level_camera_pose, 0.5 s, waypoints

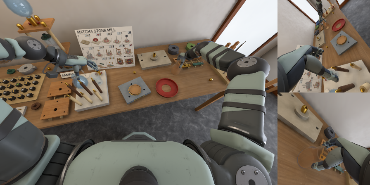R 323 524 567, 0 100 0, 2 0 100, 62, tips 13 2 105, 20 77 106, 5 76 105, -8 34 56. L -262 364 319, 1 100 0, -78 0 -62, 81, tips 13 10 103, 18 -89 104, 3 -89 105, -11 -90 102. Base. Head 0 60. Camera 625, 0 87 49, 100 0 0
R581631392500600500502500600062t500500500i500500500m500500500r500500500 L435591330501600500422500438081t500500500i500500500m500500500r500500500 B500500500 E500500

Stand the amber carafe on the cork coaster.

R581631392500600500501500600048t500507500i500493500m500491500 E501499
